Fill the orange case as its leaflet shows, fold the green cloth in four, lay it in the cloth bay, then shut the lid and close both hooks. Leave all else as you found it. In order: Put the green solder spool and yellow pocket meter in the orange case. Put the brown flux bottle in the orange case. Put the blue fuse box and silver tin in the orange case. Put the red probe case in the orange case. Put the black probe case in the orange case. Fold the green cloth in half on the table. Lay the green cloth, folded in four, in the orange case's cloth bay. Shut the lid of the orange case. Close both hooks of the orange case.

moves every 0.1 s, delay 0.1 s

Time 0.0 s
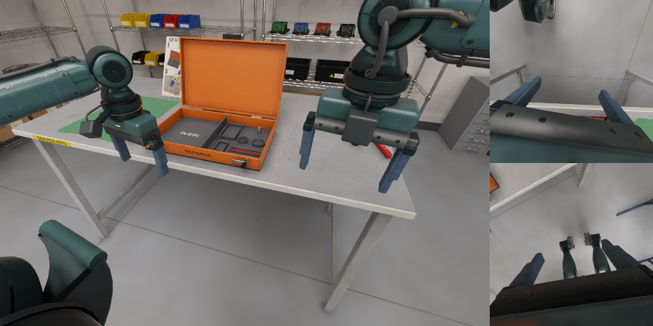C537 R537559319499600500589501454110e591507267 L439582352500600500411500545110e384538303 E527538

hold
R500498500 L500498500
R500492500e500492500 L500492500e500492500
R500484500e500483500 L500484500e500483500
R500477500e500477500 L500477500e500478500
R500473500e499476500 L500473500e500477501
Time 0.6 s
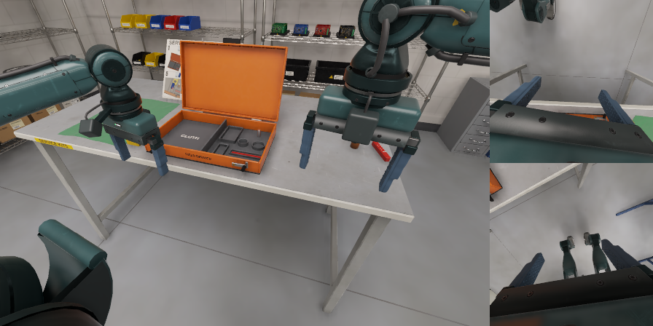C537 R537559319499600500589501454110e591508266 L439582352500600500411500545110e384539303 E527538

R500473500e499477500 L500474500e500477500
R500477500e500478500 L500477500e500478500
R500480500e500479500 L500479500e500478500
R500480500e500479500 L500480500e500479500
R500480500e500479500 L500480500e500480500
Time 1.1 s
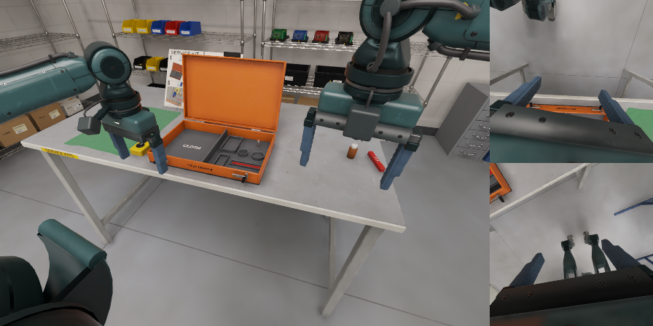C537 R537557319499600500589501454110e591508266 L439580352500600500411500545110e385538303 E527538

R500479500e500479500 L500480500e500479500
R500483500e501481500 L500483500e500479500
R500490500e501486501 L500489500e500485499
L500497500
hold
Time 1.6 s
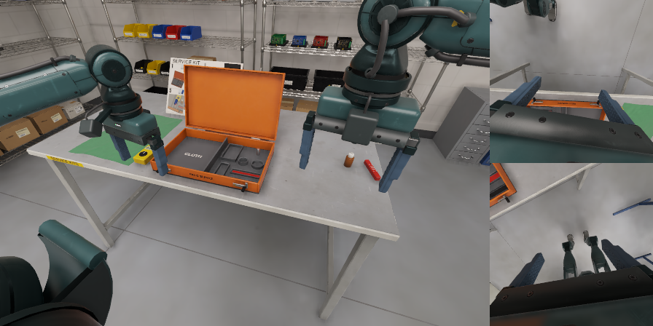C537 R537559319499600500589501454110e591508267 L439582352500600500411500545110e384538303 E527538

hold
hold
hold
R508506493
R517513486
R527520478
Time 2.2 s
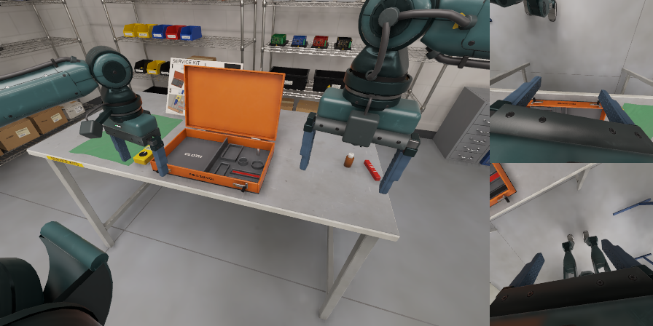C537 R538560318499600500589501454110e592508266 L439582352500600499411500545110e385538302 E527538

R533524472
R537528468
R540530466e536514465
R541531465e534515461
R541531465e532517458
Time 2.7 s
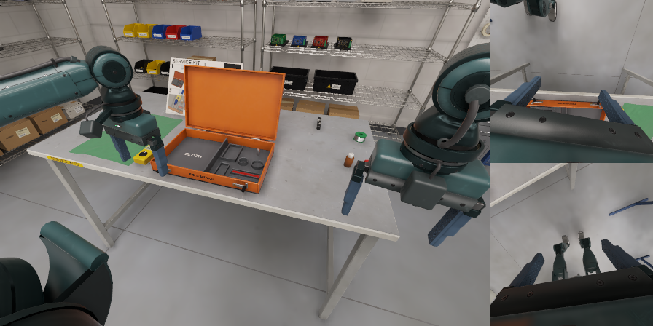C537 R556573303499600501589501454110e610514252 L439582352500600499411500545110e384538303 E527538

R541531465
R540531465
R537528468
R532524473
R524518480
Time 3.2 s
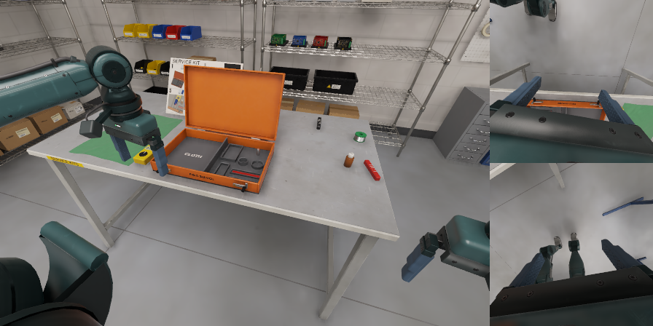C537 R579591283499600501589501454110e626527224 L439582352500600499411500545110e384538303 E527538

R516512486
R509506493499499499500
hold
L500500500
hold
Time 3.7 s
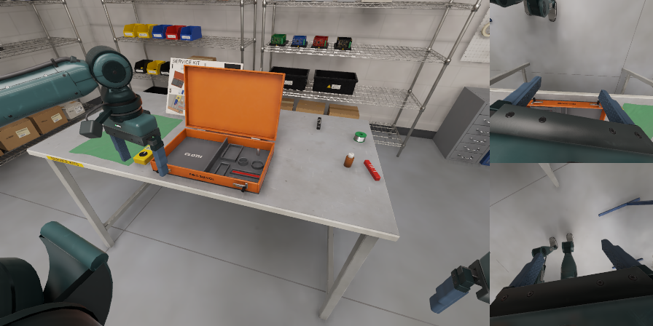C537 R585596278500600500589500455110e628530218 L439582352500600499411500545110e384538303 E527538

hold
L500501500
L500503502502501500500
L499506504504501500500
L499509506505502500500
L499512507507503500500
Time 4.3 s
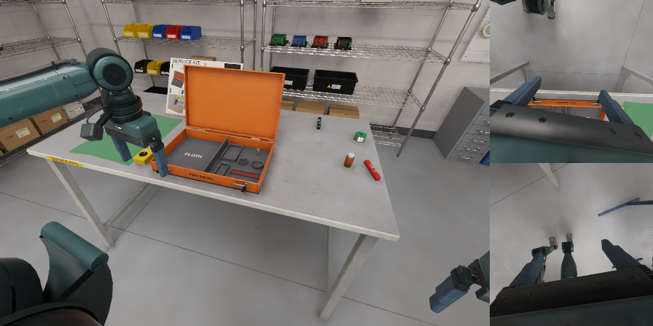C537 R585596278500600500589500455110e628530218 L439583353500600502411499546110e384538302 E527538

L499514509509504501500
L500515510511505501500
L500516512513507501500
L501516512515509500500
L503513513517510500500
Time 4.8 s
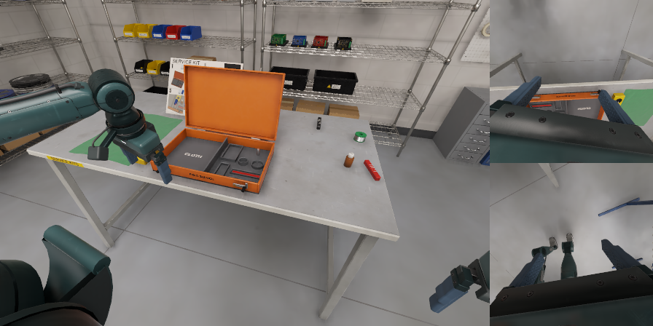C537 R585596278500600500589500455110e628530218 L439591358499598520415489552110e382541299 E527538

L506509514519513501500
L511503517522517502500
L518494520525521502500
L526482524529527504500
L537468528533532507500
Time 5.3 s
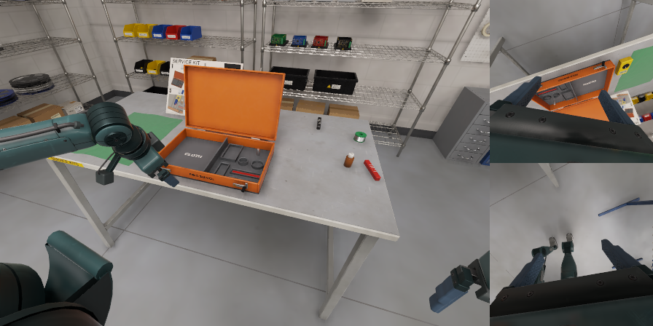C537 R585596278500600500589500455110e628530218 L444594366508584553433465565110e379545293 E527538

L548455528537537510500
L559445522541541513500
L566441511544543516500
L571440496546544519500
L572445480548544520500
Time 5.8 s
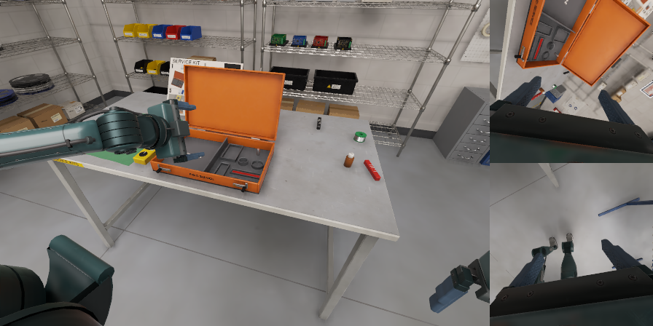C537 R585596278500600500589500455110e628530218 L471571378545540579490414549110e381543297 E527538

L571454463550545520500
L567464448552545521500
L559477437553544520500
L549491430553544519500
L537506427553544518500
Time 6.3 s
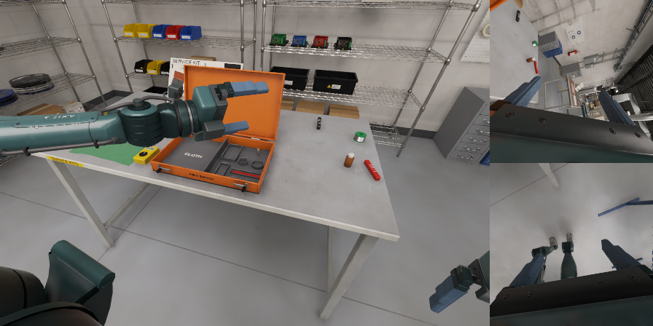C537 R585596278500600500589500455110e628529218 L507549357591507540528418450110e387539306 E527538

L525517428553544517500e514499516
L513528433551543516500
L502537442549543514500
L492543453546542514500
L483546466544541513500e516502515
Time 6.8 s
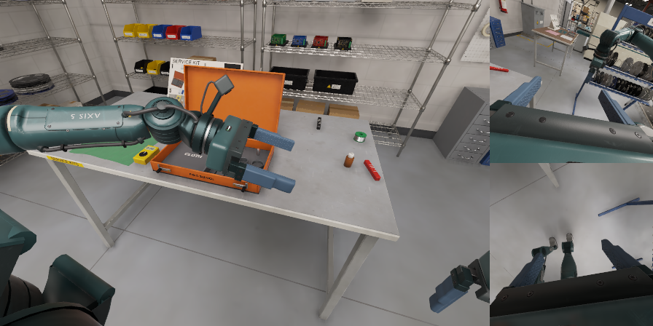C537 R585596278500600500589500455110e628530218 L518560321592531476475500403110e394539315 E527538

L478545478541539513500e514502513
L474544489537537514500e515502513
L473539499534535514500e516503513
L473534508531533513500e513503511
L473528514528530513500e513503510
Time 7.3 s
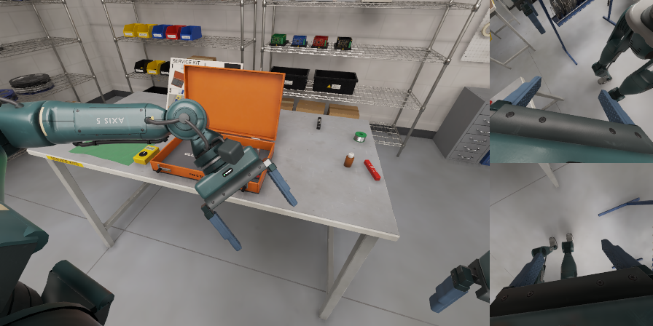C537 R585595278500600500589500455110e628529218 L506583311553575461417540462110e402540322 E527538

L475522517525527513500e513502510
L478517519522524513500e512502509
Re500498500 L480512521519521512500e511503508
L483508520516517511500e508503505
L486505518514514510500e509502505
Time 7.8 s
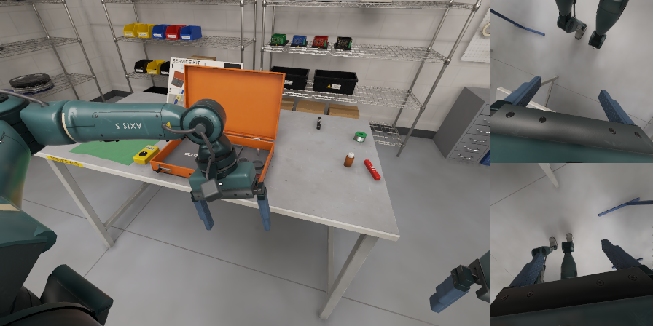C537 R585595278500600500589500455110e628529218 L493594320518597481405522522110e408541326 E527538

L489503515511512509500e509501505
L491501513509509507500e507501503
L493500510507506505500e505501502
Re500500500 L495500506504504504500e503502501
L498500503502502502500
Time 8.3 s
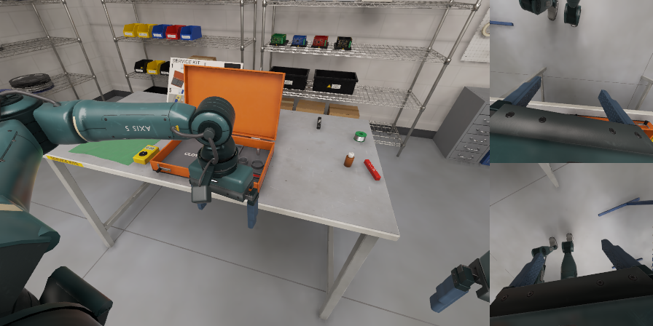C537 R585595278500600500589500455110e628529218 L487595328502600498410502544110e411542328 E527538

hold
hold
hold
E494500
E472501
E440502
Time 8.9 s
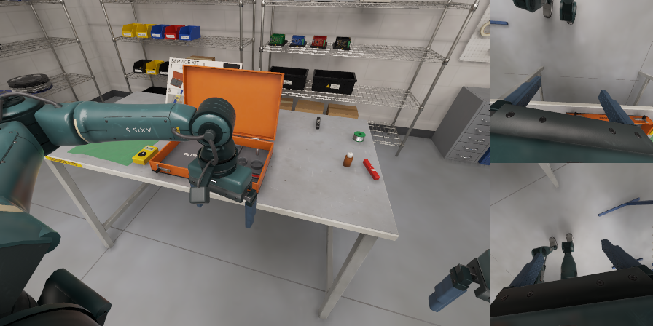C537 R583595281500600500591500457110e628529222 L484596328500600500409500542110e409542326 E525538

E406504
E380505
E367505
E370505
E390504
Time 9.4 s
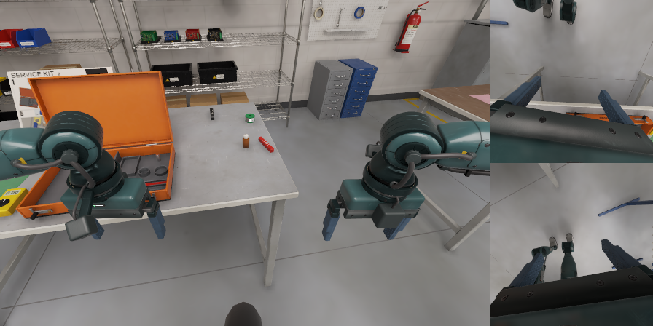C539 R540595320500600500599500515110e610529296 L431595303500600500401500485110e371542259 E491539

E423503
hold
hold
hold
hold
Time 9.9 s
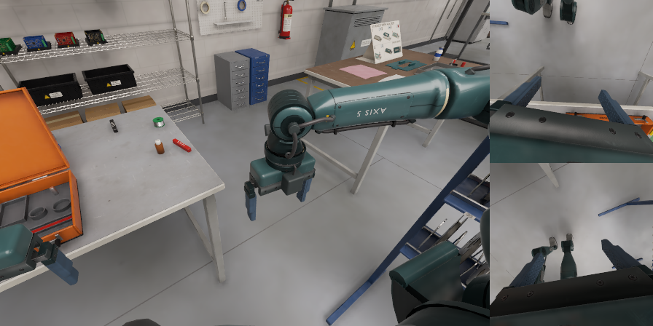C539 R515595328500600500591500541110e589529323 L415595283500600500409500459110e367542225 E476540

hold
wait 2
B502500503
B510499511
B520498523
B531498536
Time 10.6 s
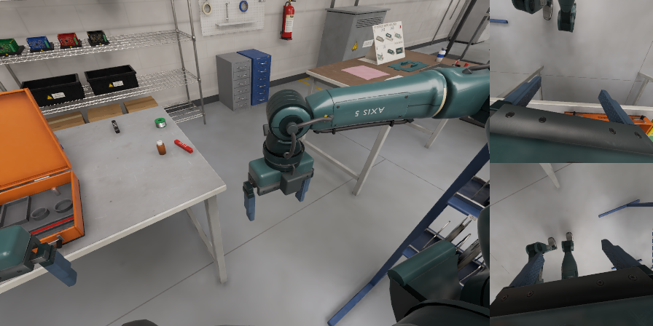C539 R515595328500600501591500541110e589529323 L414595283500600500409500459110e367542225 E476540

B541498548
B550497558
B556497566
B561497572
B565498576
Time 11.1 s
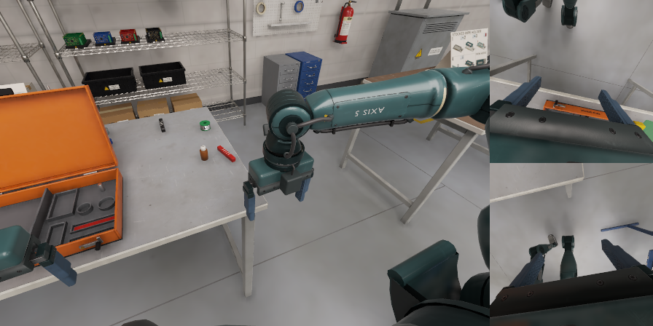C539 R515595328500600500591500541110e592528318 L414595283500600500409500459110e368542225 E476540

B567498578
B567498578
B564498575
B560498571
B555498565
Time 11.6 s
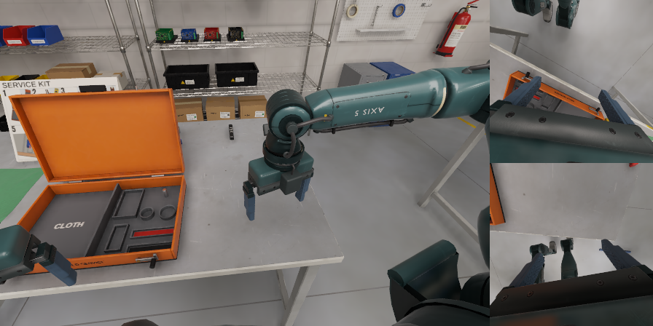C539 R515595328500600500591500541110e592528318 L414595283500600500409500459110e368542225 E476540

R500500499 B548498557
B540498547
B530498535
B519498523
B509499511
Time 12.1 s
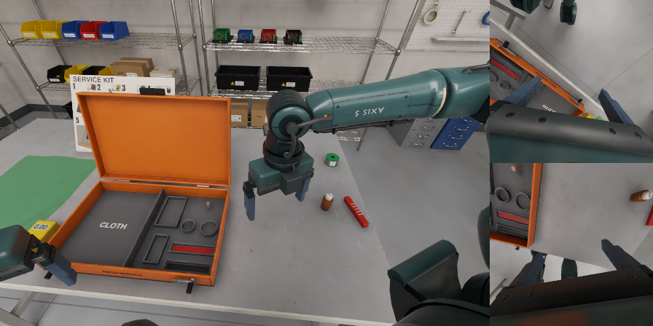C540 R515595328501600500591500541110e589528323 L414595283500600500409500459110e368542224 E476540

hold
hold
hold
hold
R507503510502503500500
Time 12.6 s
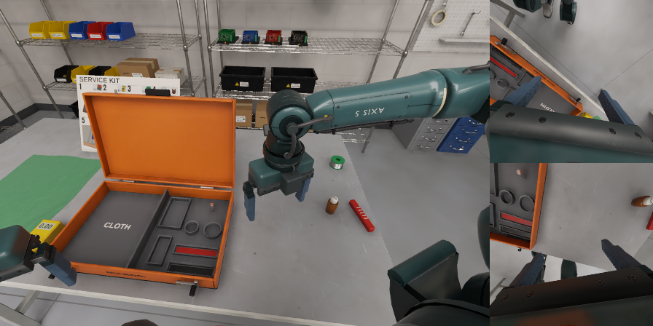C539 R515595328500600500591500541110e588529324 L414595283500600500409500459110e367542225 E476540

R516506520503506500496
R525509531505509500500
R531512539506512500493
R535513545508514499500
R538514548508515499497
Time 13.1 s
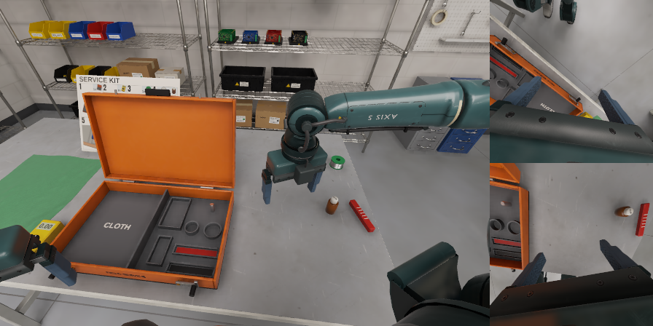C539 R526599342501600508596497526103e596532319 L414595283500600500409500459110e367542225 E476540

R539514549509515499500e513506489
R539514549509515500497e510504491
R539513550509515500500
R539514550509515499497
R539514550509515499500
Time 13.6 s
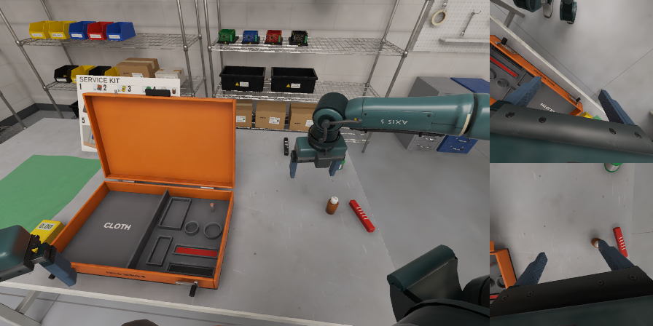C539 R548607369506597522600494498095e602536314 L414595283500600500409500459110e367542225 E476540

R539514549509515500497
R539513549509515500500
R538513549509515499497e488504511
R538513550509515499500e484503514
R537513549509514500500
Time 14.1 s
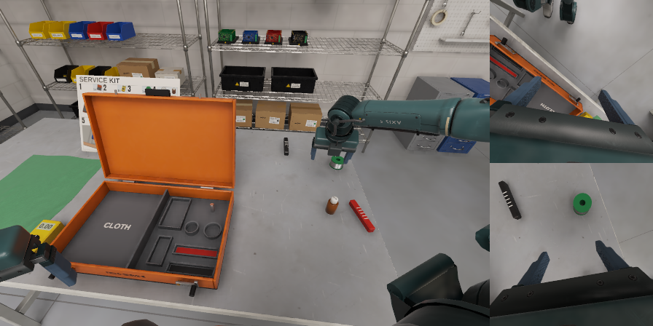C539 R569614394516593533595495470089e600538316 L414595283500600500409500459110e367542225 E476540

R534512545508513500500
R529510539507512500497
R522507530506509500500
R514505520505506500500
R506502511503503500500
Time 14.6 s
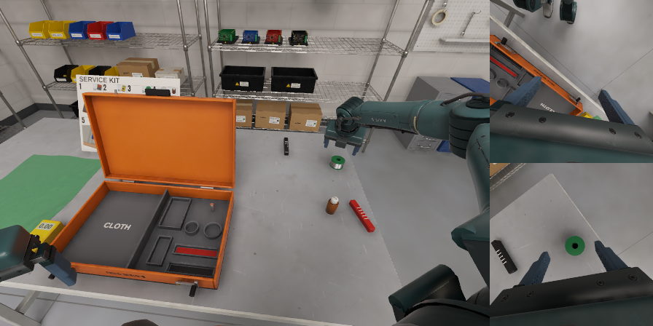C539 R586620414524588540587499450086e590543324 L414595283500600500409500459110e367542224 E476540

hold
R499500501
hold
hold
R501509500500500500496
R502518500
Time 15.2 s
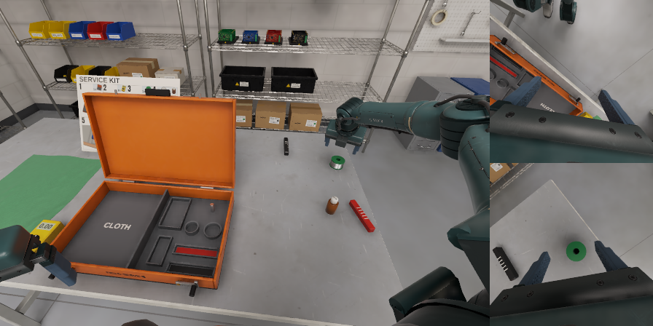C539 R587620416525588541586500448086e588545325 L414595283500600500409500459110e367542225 E476540

R503523499499500500496
R502522499
R501520499500500500496
R500519500
R501518500
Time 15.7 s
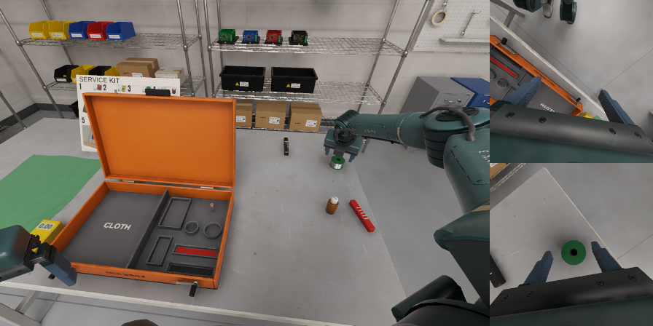C539 R588631416525588541586500449074e584550326 L414595283500600500409500459110e367542225 E476540

R500515500
R500508500
hold
hold
R500500500500500500496
